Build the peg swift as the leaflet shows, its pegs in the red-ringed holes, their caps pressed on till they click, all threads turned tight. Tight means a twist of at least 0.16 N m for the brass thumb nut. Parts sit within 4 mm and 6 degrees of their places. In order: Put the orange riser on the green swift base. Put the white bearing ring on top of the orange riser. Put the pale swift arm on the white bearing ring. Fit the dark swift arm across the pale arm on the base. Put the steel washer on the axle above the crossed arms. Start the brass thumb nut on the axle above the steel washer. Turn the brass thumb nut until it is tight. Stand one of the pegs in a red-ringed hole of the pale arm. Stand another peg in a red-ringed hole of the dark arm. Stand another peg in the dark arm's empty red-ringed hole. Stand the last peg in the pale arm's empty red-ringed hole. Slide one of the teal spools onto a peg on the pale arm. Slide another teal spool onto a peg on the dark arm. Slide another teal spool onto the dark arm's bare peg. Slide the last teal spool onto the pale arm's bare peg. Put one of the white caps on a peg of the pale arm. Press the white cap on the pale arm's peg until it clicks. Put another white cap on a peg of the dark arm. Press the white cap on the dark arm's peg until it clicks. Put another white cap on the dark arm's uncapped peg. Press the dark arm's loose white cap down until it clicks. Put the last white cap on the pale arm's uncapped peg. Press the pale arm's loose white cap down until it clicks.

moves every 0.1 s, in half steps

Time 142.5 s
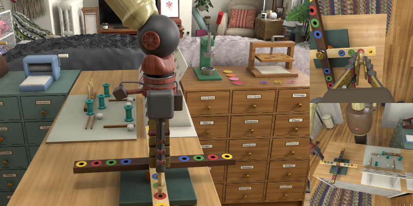C521 R500603416500600500505500400008e426464446

R497514501
R499514497506500501500
R500514496511500501500
R498516495510500498500
R496518498505500498500
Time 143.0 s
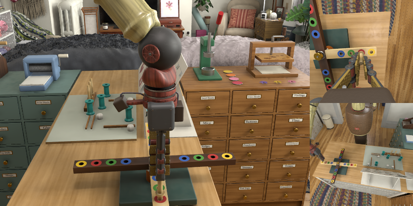C521 R500608415499600505505505400008e427469443

R496518503
R496524504
R495526506
R493526505502500501500
R493522505
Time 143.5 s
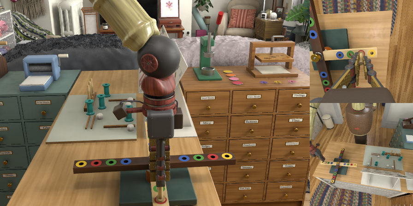C521 R500612415500600507505507400008e428472442

R491520504
Re515518497
hold
hold
hold
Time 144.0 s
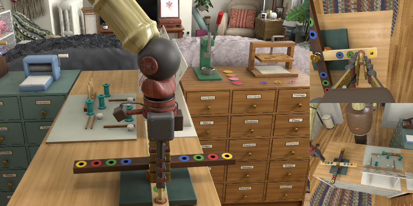C521 R500613415500600508505508400008e428473442

R493510505
R493502505497500501500
R495496506
R495490506496500500500
R494484508493500501500
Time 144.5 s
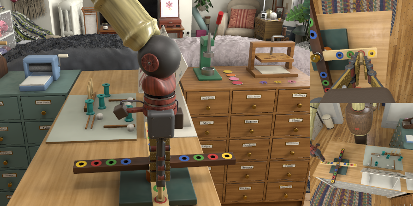C521 R500612415500600505505505400008e428471443

R493480510489500499515
R493484510491498500500
hold
R496496503500500500500
hold
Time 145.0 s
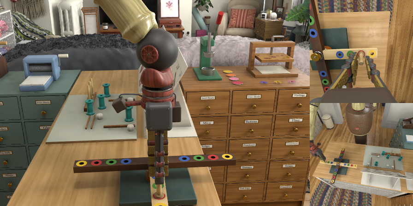C521 R499610416500600500505500400024e428467445

hold
hold
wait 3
R497494501
hold
hold
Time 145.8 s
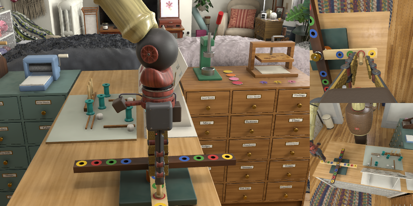C521 R499610416500600501505501400024e427467445

hold
R496470503
R496442503
R497412505
R490408515
R485416539
